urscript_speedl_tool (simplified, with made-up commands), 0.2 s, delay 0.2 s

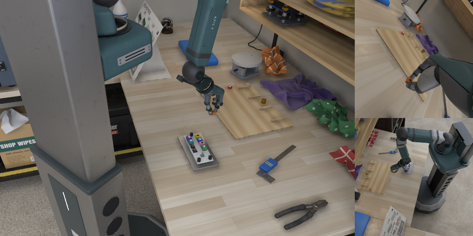R 149 691 991, 3 100 -4, 80 0 60, 3, tips 15 35 124, 16 60 125, 7 44 64. Base. Camera 761, 1 59 81, 100 -2 0

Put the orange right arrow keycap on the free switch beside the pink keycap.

speedl(in_tool([-0.128, -0.206, 0.003, 0.05, -0.03, 0.47]), a=5)
rq_move(255)
set_thumb([0.000, 0.000, 0.000])
set_index([0.000, 0.000, 0.000])
set_middle([0.000, 0.000, 0.000])
set_base([0.000, 0.000, 0.00])
